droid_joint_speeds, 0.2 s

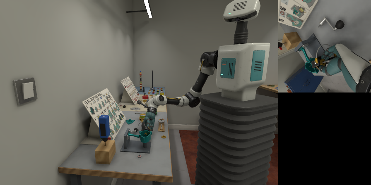R joints -1 25 106 60 -65 104, 472 -203 871, 40 91 -10, 31 -24 -92, 23, tips 15 28 124, 24 65 125, 6 66 125, -9 40 62, -21 39 56. Torso joints 390. Base. Camera 852 628 1300, -37 -91 -21, -92 38 -2

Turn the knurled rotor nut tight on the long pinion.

[-0.47, -0.36, 0.14, -0.62, 1.45, -1.50, 0.94, 0.000, 0.000, 0.000, 0.000, 0.000, 0.000, -0.001, -0.006, 0.000, 0.000, 0.000, 0.000, 0.000, 0.000, 0.000, 0.000, 0.000, 0.000, 0.00]
